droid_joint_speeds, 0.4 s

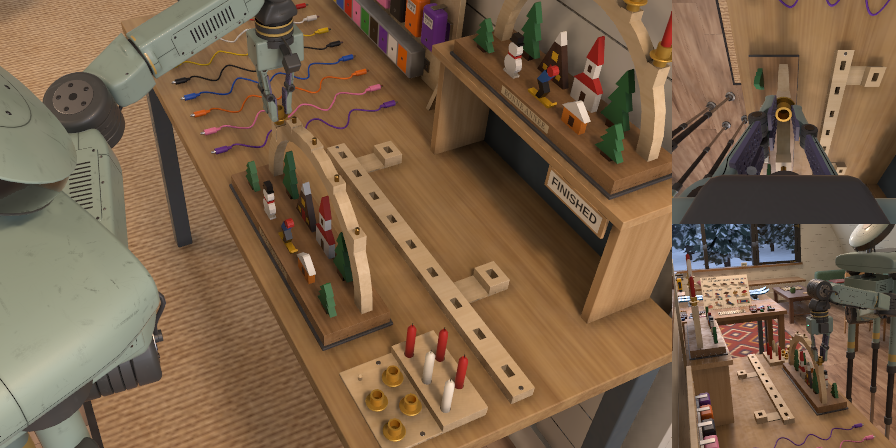R joints -63 108 78 72 76 106 100, 755 242 212, 0 0 -100, 92 -38 0, 18. Torso joints 611. Base. Camera -19 -601 1004, 54 49 -69, 68 -74 1

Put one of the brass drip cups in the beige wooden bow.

[0.00, 0.00, 0.00, 0.01, 0.00, 0.00, 0.00, 0.72, 0.000, 0.000, 0.000, 0.000]
